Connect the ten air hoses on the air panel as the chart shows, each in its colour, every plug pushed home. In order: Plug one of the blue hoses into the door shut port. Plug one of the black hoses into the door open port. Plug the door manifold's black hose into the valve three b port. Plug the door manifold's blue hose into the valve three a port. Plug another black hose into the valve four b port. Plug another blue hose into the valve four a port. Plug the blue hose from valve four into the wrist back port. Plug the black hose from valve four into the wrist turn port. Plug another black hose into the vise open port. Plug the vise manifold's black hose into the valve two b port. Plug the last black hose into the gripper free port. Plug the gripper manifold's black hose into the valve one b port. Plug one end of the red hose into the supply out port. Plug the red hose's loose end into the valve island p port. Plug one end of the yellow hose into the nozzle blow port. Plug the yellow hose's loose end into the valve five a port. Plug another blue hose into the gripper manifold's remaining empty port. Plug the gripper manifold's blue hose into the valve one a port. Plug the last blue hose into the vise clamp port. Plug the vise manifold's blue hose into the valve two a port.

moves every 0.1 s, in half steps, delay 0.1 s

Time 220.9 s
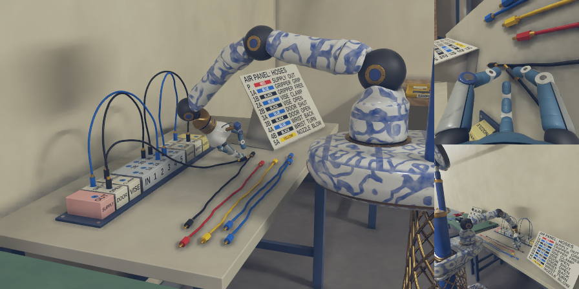C516 R514623653563567538443574465024t500480647i517510647m483510647e529529598

R495510519500492500500
R495508515500492500500
R497510508500494500500
R499514503
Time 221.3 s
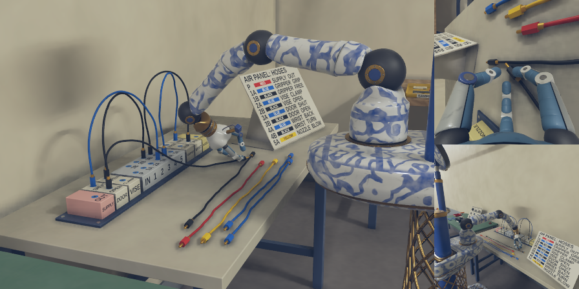C516 R514625657562567541444574462024t500480647i518510647m483510647e529532599

R502518499i499500500
R502512499
Rm500501500
hold
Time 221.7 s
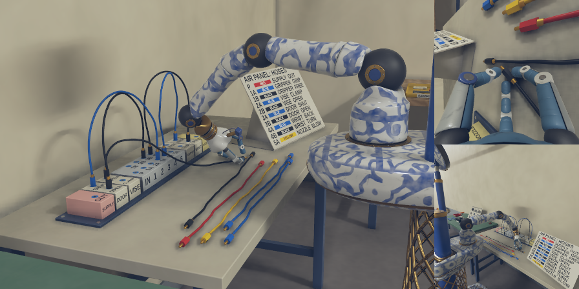C516 R514628657561567542445574462022t500480647i517509646m483508647e529534599

hold
Rm500503500
Ri500502500
R500504500t500505500i496499500m504500500
R500506500
